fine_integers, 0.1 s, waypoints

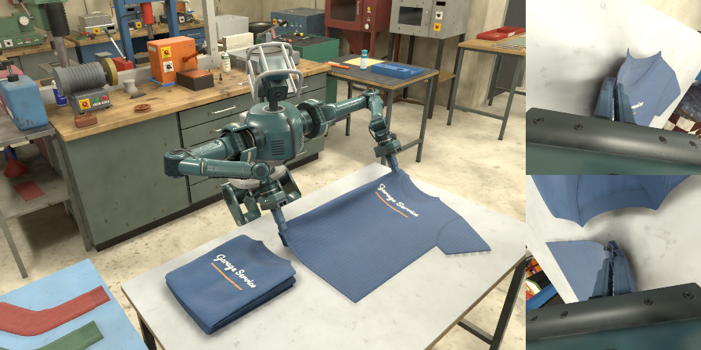R 455 -312 881, 52 0 -86, -86 0 -52, 4. L 449 319 878, 52 1 -85, 85 0 52, 5. Base. Camera 1366 -1051 1724, -71 52 -48, 61 79 -4
45504,-31187,88081,-19191,19088,-5335,427,44870,31933,87817,19120,19165,5431,474,0,0,0

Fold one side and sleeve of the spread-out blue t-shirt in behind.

42973,-31261,85596,-19263,19221,-5153,0,42220,31993,85409,19192,19316,5223,0,-4,-5,0
